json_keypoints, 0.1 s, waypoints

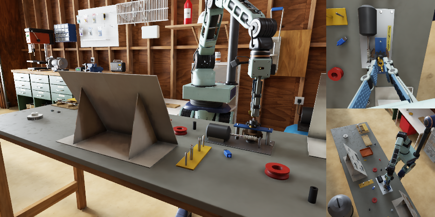R 464 316 126, 0 1 -100, -98 -19 0, 18. Base. Camera 1313 361 322, -87 -43 -24, -44 90 0
{"arm": {"points": [464.6, 314.9, 246.4, 482.7, 319.3, 126.4, 445.7, 312.2, 126.4]}, "base": [0.0, 0.0, 0.000]}

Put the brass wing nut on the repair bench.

{"arm": {"points": [447.1, 326.5, 253.4, 456.2, 328.9, 133.3, 436.6, 325.1, 133.5]}}
